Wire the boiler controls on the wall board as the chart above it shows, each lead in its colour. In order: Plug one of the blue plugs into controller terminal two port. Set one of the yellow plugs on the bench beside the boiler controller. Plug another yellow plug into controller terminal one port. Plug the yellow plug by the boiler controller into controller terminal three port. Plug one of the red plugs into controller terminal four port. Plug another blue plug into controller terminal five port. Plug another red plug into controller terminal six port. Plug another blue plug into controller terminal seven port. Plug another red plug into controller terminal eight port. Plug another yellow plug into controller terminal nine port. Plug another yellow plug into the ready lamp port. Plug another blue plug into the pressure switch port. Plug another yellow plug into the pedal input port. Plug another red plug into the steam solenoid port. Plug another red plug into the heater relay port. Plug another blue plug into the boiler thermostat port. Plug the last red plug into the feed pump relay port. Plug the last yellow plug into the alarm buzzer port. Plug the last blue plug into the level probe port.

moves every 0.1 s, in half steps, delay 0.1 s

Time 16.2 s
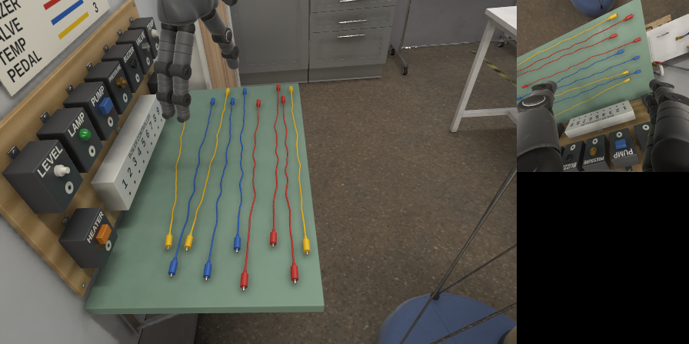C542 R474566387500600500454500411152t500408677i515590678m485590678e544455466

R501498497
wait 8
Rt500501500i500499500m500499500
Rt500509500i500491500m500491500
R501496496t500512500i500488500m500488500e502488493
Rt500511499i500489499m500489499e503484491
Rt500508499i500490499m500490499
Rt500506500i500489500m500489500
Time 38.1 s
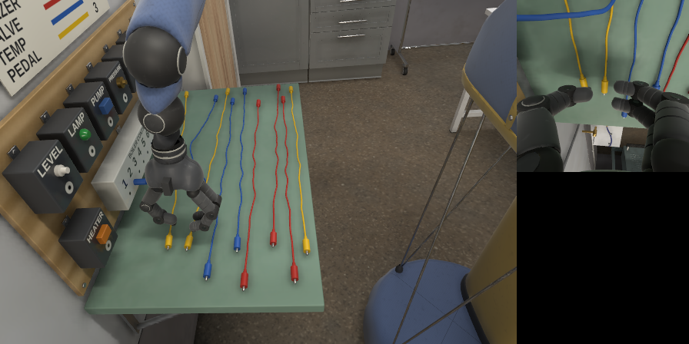C542 R450639367492599490599507491030t500473659i515526660m485525660e491490458

hold
hold
R501498497
hold
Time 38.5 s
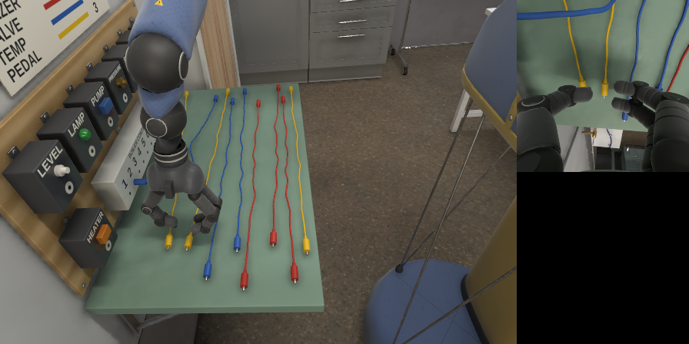C542 R451640367492599491599507491030t500473659i515526660m485525660e491491458

hold
hold
R504512499500498500500t500505500i500496500m500496500
R503528497t500503499i500499500m500499500
R503538497499498498500t500506498i500496499m500496499
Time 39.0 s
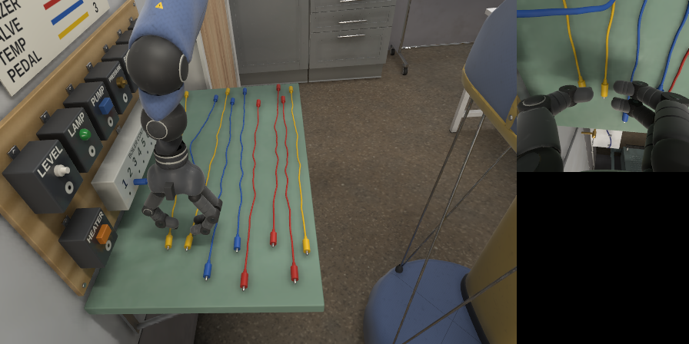C542 R451642367492599490599507492026t500475658i515524660m485524660e491492458

R501536497t500499500i500499500m500499500
R502530499498498501500t500503499i500496499m500496499
R502522499t500500501i500499501m500499501
R504510499t500502499i500498499m500498499
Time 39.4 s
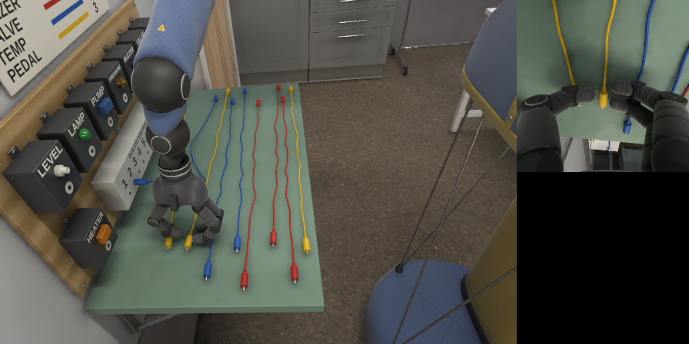C542 R451650367493599489600507493021t500478657i515521659m485521659e490498457

Rt500505498i500495498m500495498
R503506497t500509497i500492497m500492497
R501506497t500509497i500492497m500492497
Rt500507498i500494498m500493498
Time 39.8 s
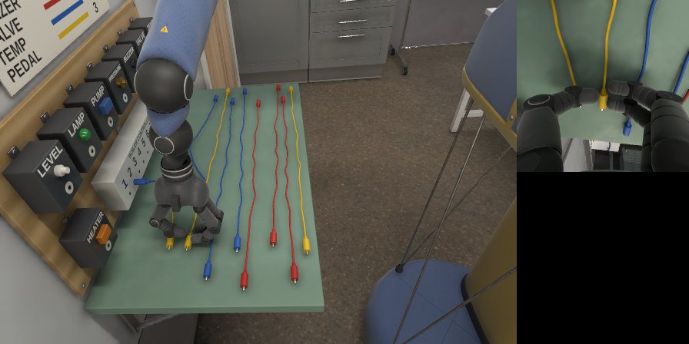C542 R451650368491599489599508493009t500484654i515515657m485516657e490499458

Rt500506499i500495499m500493498
Rt500506499m500492498
Rt500506499i500496499m500491497
Rt500507499i500496499
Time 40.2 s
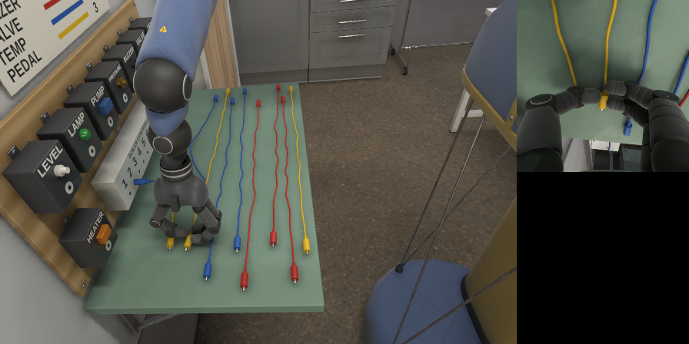C542 R451650367492599489599507493006t500486654i515512657m485517659e490499458

Ri500495499m500490496
hold
Rt500507498m500489496
R505506496i500495498
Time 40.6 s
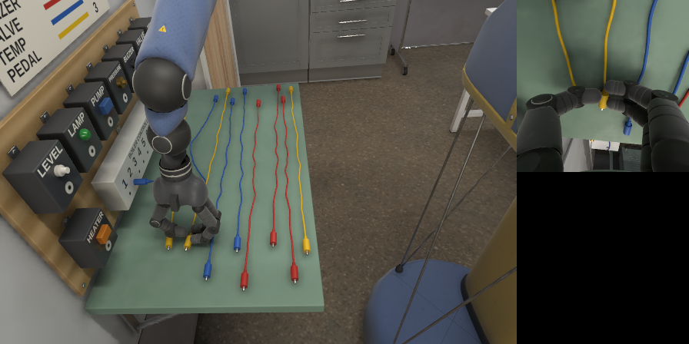C542 R450650368492599489600507493005t500487655i515511658m485517659e490499458

R505504496
R503494497t500508497m500489495
R503482497i500495498m500488495e501488496
R503472497t500509496i500494497m500488494e503478495
